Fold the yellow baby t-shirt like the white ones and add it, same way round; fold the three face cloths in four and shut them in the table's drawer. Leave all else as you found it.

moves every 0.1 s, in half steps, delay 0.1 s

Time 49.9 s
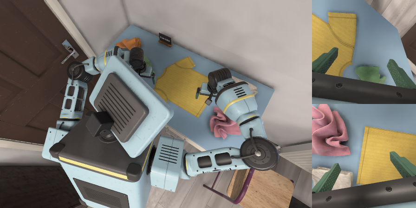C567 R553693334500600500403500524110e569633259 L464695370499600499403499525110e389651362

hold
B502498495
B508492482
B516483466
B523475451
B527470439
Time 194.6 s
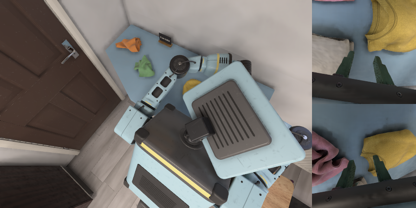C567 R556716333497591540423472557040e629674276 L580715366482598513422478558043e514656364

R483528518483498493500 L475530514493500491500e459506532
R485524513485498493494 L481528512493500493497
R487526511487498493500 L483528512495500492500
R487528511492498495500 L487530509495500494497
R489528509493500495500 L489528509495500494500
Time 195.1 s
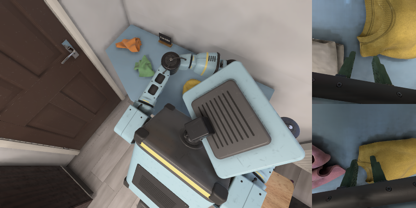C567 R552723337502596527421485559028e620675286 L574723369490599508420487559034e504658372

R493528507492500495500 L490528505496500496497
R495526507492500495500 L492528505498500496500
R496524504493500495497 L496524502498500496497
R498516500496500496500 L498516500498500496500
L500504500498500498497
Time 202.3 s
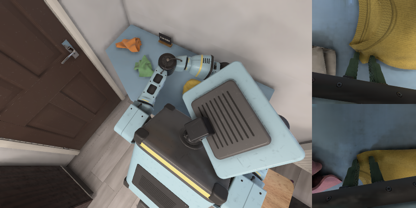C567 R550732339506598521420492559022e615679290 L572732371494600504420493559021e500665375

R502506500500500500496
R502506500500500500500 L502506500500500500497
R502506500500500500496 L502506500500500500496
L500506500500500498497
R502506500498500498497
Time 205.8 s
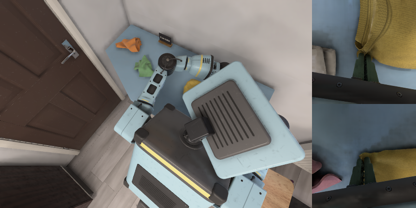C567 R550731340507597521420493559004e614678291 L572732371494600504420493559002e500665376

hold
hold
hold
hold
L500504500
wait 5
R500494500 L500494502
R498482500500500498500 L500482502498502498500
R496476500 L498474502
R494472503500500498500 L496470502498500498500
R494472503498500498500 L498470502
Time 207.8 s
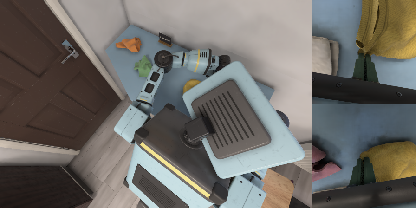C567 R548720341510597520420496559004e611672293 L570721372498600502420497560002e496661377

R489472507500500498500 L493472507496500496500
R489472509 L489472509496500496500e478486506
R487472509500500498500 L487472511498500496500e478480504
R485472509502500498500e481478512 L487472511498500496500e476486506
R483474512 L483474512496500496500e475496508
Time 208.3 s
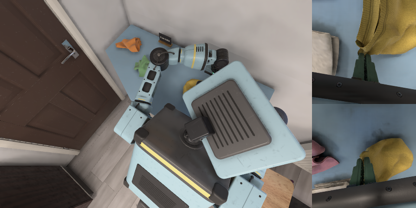C567 R545713343512597520420498559004e607668296 L568713375501600499420501560002e491657378

R481470514502500498500 L483468514495500494500e472486506
R479476514 L481476514498500496500e472492506
R479472514500500498500 L479472516498500496500e474492506
R479468516 L479470518498500496500
R477472516500500498500e471468509 L478474518496500496500
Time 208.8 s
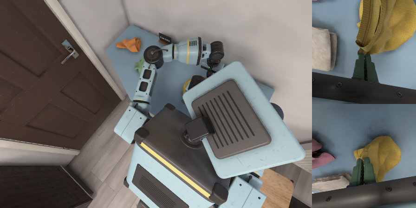C567 R540705347514597521420499560004e601662299 L563705378505600496420507559002e484654380

R478472518e470454505 L476474518496500496500
R478474518e472464504 L476474518498500496500
R485484511 L485484511
hold
L502500500
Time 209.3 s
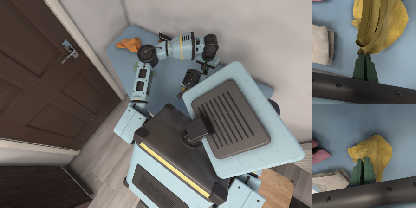C567 R535699350515597520420500560004e593654301 L557700382508599494420510559002e477653381

hold
hold
R500500500500500498500
hold
hold
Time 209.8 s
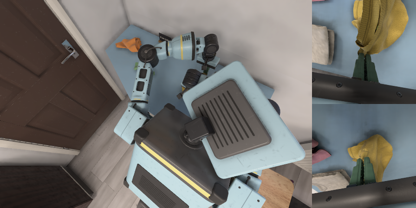C567 R535699350515597520420500560004e593654301 L558700382508599494420510559002e477653381

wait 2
R514486501498490502500 L503486508498492500500
R530472501496480502500 L508472517496482502500
R538466503496478502500 L510464519497478506500
R537468505496478500500 L510466519497476506500
R537466505496476500500 L508466517497476506500
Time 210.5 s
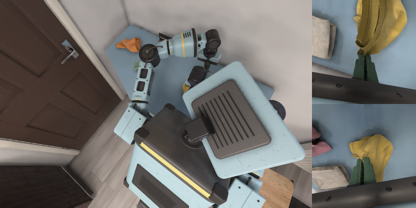C567 R540694351512597520414500550004e598653299 L559695385506600492414509550002e480651380

R534466503496476500500 L506468518497478506500
R534468503496476502500 L505468516496478504500
R534470503494478503500 L505468514496476504500
R532470503494478501500 L503468512497476506500
R532468503496476500500 L503468510497478506500
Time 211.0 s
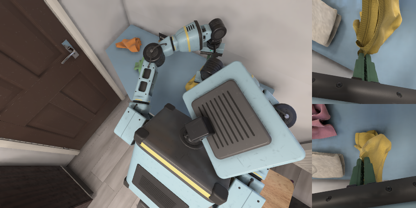C567 R550686352506598518405500530004e604652295 L561686389503599490405506530002e486647377

R530470503496476502500e515478483 L503470510497478506500
R530470503496478502500e512466479 L503470508496478504500
R528470502496478500500e509474483 L500470504496478504500
R530470503496476500500e507488489 L498470502496476504500
R530470503500478498500 L498472502498476500500
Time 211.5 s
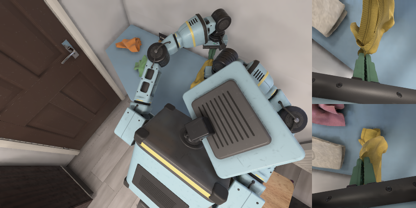C567 R558677353501599515400500509004e607646290 L561677392501599487400502509002e491643374

R530472503503478494500 L500472502501476494500e484480497
R530472503505478490500 L498472498501476490500
R531472505505480490500 L496472496501476490500
R531474505505480492500 L496474496501476490500
R530474503505478492500 L497474494501476490500
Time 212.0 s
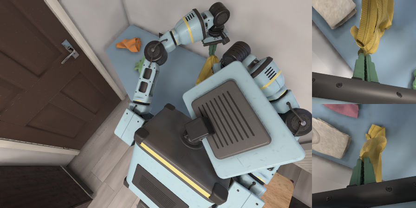C567 R566670354504598518401506489003e609643288 L561670392508599488401507487002e487639373

R530474503505478492500 L495472492501474490500
R530474503505478492500 L493472493501474490500
R528474504505478492500 L493474493501476488500
R526474504505480492500 L493474493501476488500
R527474506505480492500 L493474493501476490500
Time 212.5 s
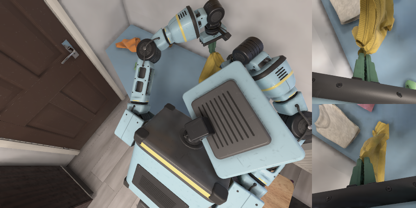C567 R574663355507597524406514469003e612641284 L559663390520598493408516464002e479636374

R527474506505478492500 L493474493501476490500e472482496
R525474506505478492500 L495474492501476490500
R522474504507480491500 L493474493501476490500
R521474506507480491500 L493474495501476490500
R519472506505478492500 L496472496501474490500e484502503
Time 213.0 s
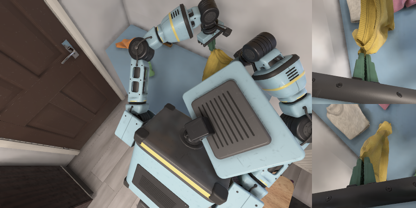C567 R581656356509595530415523453003e613639282 L558656388530595500420525445002e471632374

R515472509505478492500 L498470498501476490500
R513472509505480492500 L498472500501478492500e492500501
R511472509505486492500 L498470500503482492500e498500500
R511470509505490493500 L498470500503486494500e502500500
R509470509504492496500 L498468500504490496500e501490494
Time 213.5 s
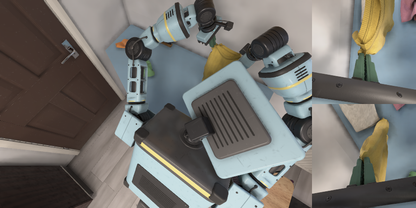C567 R585648358510592537427532440003e613636280 L557648387537592509436532430002e468632374

R511468507504494496500 L500468500504492496500e501482490
R509468507506494495500 L498468500506492495500
R509466507506494495500 L498468502506490495500
R509466509506494495500 L498466502506490495500
R507466509506494495500 L500468500504492498500
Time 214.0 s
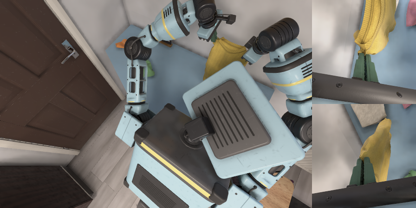C567 R588640361511590541432537437003e610632280 L557639387540590516444538426002e468629372

R507468507504494496500 L500466500504492498500e514494495
R507466505504494496500 L500466502506490495500e512496497
R507466507506494495500 L500468504506490495500
R505468508506494495500 L498468502506492495500
R504480504 L498478500
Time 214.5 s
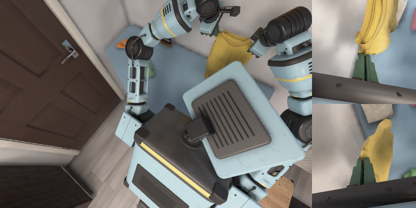C567 R589630363512588546437542435003e606628280 L557631388542588523452543424002e471626370

L500492500
L500500500500498500500
hold
hold
hold
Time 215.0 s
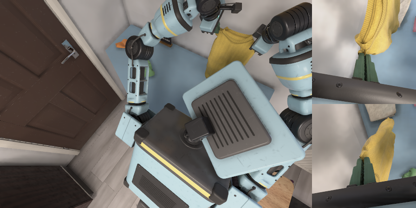C567 R590628364512587547439544434003e605627280 L557628388542587526454545423002e471625369

hold
hold
hold
hold
hold
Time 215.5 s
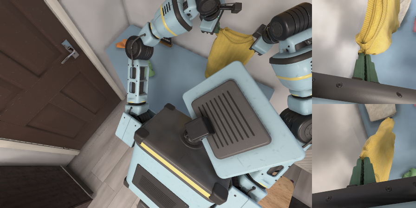C567 R590628363512587547439544434003e605627280 L557628388542587525454545423002e471625369

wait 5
B499503500
B497509500
B495515500
B493521501
L496498502 B491526501
B490530501
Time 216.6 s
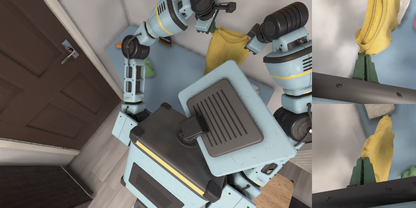C567 R584628365512587547439544434003e599627282 L551628390542587526454544423002e465625371

B489533500
B488535500
B488536501
B489535501
B489533501
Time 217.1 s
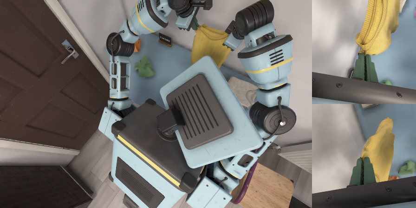C567 R566628372512587547439544434003e581627288 L532628396542587526455545423002e447625377

B490530501
B491526501
B493521500
B495516500
B497510500
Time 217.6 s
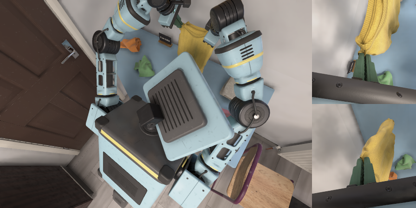C567 R550628377512587547439544434003e566627294 L516628401542587526455545423002e431625382

hold
hold
hold
hold
hold
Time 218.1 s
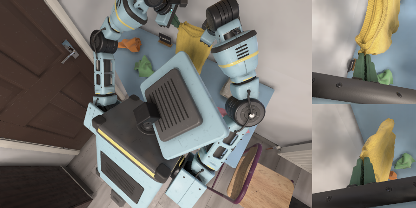C567 R548628378512587547439544434003e563627295 L515628402542587526455545423002e429625383

hold
L500500500
hold
hold
hold
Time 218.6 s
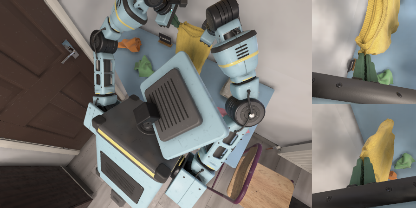C567 R548628378512587547439544434003e563627295 L514628402542587526455545423002e429625383

hold
hold
hold
R500500500
hold
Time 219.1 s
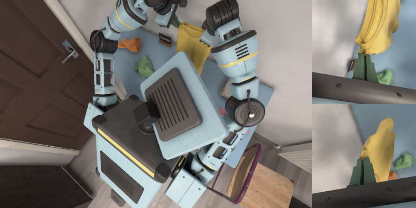C567 R548628378512587547439544434003e563627295 L514628402542587526455545423002e429625383

hold
hold
hold
hold
hold
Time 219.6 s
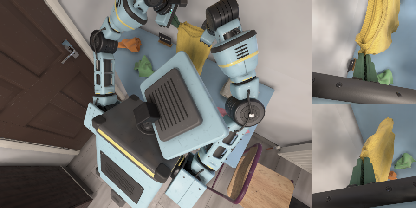C567 R548628378512587547439544434003e563627295 L514628402542587526455545423002e429625383

hold
hold
hold
hold
hold
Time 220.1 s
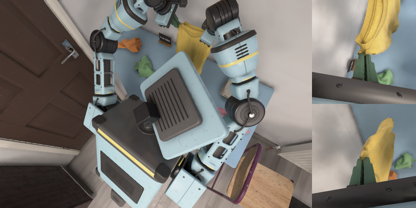C567 R548628378512587547439544434003e563627295 L514628402542587526455545423002e429625383

hold
hold
hold
R523500528504502496500 L521500528506498497500
R543500556509502491500 L543500556510498495500
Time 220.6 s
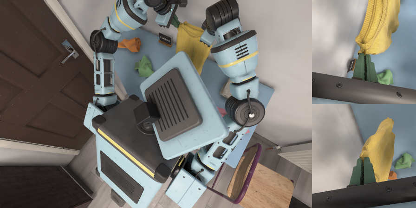C567 R548628378512587547439544434003e563627295 L514628402542587526455545423002e429625383

R550504566509502489500 L552504566511498493500
R548504564511502489500 L550504564513498493504
R543502556511504489500 L543504558515498493500
R541504553511504487500 L539506553513496493500
R536506549511502487500 L536506549513496493500e526506496
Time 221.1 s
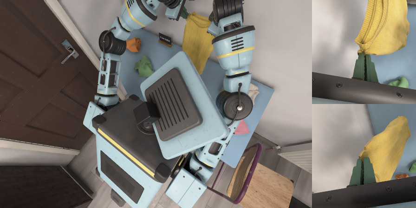C567 R559629393519582554442554439003e555628301 L526629418546582535459554427002e440627382

R534508545511502489500 L534508547513498493500e520506496
R532508541511504489500 L530508540513498493500
R527510536511504489500 L525510534513498493500
R521510528511502489500 L521510528513498493500
R518510522511502489500 L518512524513496493500
